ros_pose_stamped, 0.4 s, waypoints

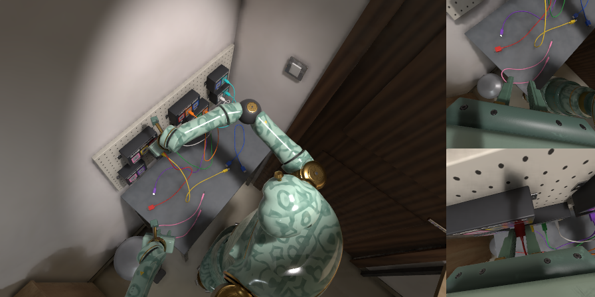R 595 -43 1139, 51 -3 -86, -5 -100 0, 20. L 368 187 993, 24 -44 -87, -87 -50 1, 30. Base. Camera 170 260 2103, 19 -42 -89, -80 -58 11
right_pose: {position: {x: 0.5949, y: -0.0428, z: 1.1385}, orientation: {x: 0.964, y: -0.024, z: 0.263, w: 0.007}}
right_gripper: {position: 0.0198}
left_pose: {position: {x: 0.3676, y: 0.1875, z: 0.9929}, orientation: {x: 0.836, y: -0.483, z: 0.222, w: 0.134}}
left_gripper: {position: 0.0300}
base: {forward: 0.0000, left: 0.0000, turn_left: 0.000}

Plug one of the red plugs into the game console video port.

right_pose: {position: {x: 0.6050, y: -0.0440, z: 1.1366}, orientation: {x: 0.962, y: -0.022, z: 0.273, w: 0.007}}
right_gripper: {position: 0.0000}
left_pose: {position: {x: 0.3706, y: 0.1877, z: 0.9919}, orientation: {x: 0.838, y: -0.481, z: 0.221, w: 0.136}}
base: {forward: 0.0004, left: 0.0000, turn_left: 0.001}
